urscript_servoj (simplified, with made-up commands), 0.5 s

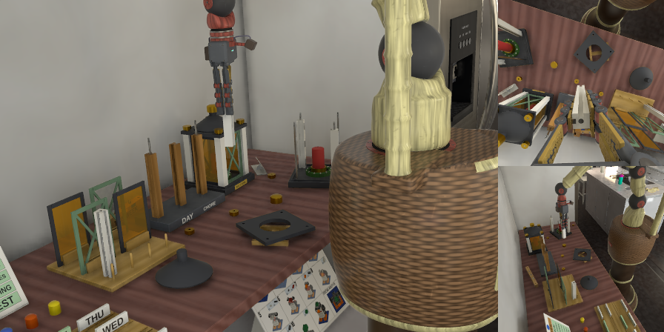R joints 8 14 27 91 1 47 -30, 597 -77 332, 0 1 -100, -36 93 1, 22. Torso joints 425. Base. Camera -476 1175 697, 60 -74 -31, -79 -61 -7
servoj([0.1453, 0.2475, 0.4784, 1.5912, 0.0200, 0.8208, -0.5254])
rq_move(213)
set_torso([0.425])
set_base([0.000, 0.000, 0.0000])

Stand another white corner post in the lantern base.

servoj([0.3497, 0.3109, 0.4483, 1.5057, 0.0071, 0.8724, -0.7454])
rq_move(236)
set_base([0.000, 0.000, 0.0002])
